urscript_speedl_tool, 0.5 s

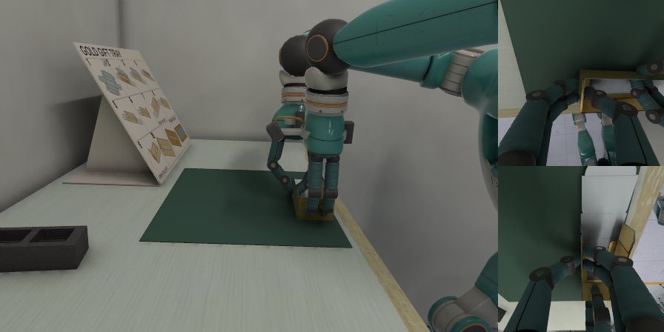R 87 211 665, -1 98 -21, 100 1 1, 0, tips 0 -6 144, 12 7 146, -12 6 145. L 112 206 567, 1 99 12, 1 -12 99, 6, tips 0 13 146, 12 -11 147, -12 -10 147. Base. Camera 234, 1 25 97, 100 -3 0

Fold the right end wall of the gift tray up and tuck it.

speedl(in_tool([-0.001, 0.002, -0.006, 0.08, 0.00, -0.01]), a=5) # right
rq_move(254) # right
set_thumb([0.000, 0.000, 0.000]) # right
set_index([0.000, 0.000, 0.000]) # right
set_middle([0.000, 0.000, 0.000]) # right
speedl(in_tool([0.000, 0.001, 0.004, 0.21, 0.01, 0.00]), a=5) # left
rq_move(255) # left
set_thumb([0.000, -0.026, -0.012]) # left
set_index([0.000, 0.020, -0.009]) # left
set_middle([0.000, 0.021, -0.009]) # left
set_base([0.000, 0.000, 0.000])
